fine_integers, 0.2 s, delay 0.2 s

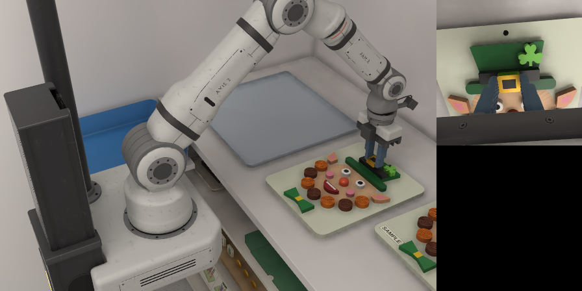R 632 -40 900, 0 0 -100, 3 -100 0, 29. Base. Camera -240 -937 1808, 35 73 -58, 89 -45 -3
63220,-3951,89975,-31406,-467,9,2861,0,0,0

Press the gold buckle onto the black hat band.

63180,-3913,88604,-31405,-457,-4,0,-7,-1,-4
